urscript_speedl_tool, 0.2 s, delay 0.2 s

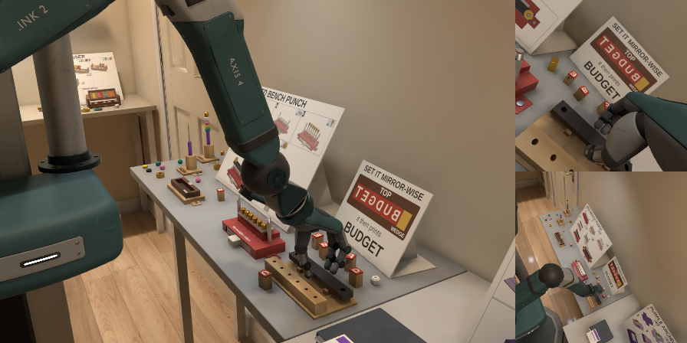R 98 444 758, 0 100 -1, 88 0 47, 30, tips 15 24 124, 21 70 126, 4 70 125. Base. Camera 474, -1 32 95, 100 3 0

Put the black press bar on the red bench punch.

speedl(in_tool([0.000, 0.001, 0.003, 0.00, 0.00, 0.00]), a=5)
rq_move(189)
set_thumb([-0.001, 0.026, 0.000])
set_index([0.000, -0.031, 0.002])
set_middle([0.000, -0.020, 0.000])
set_base([0.000, 0.000, 0.00])
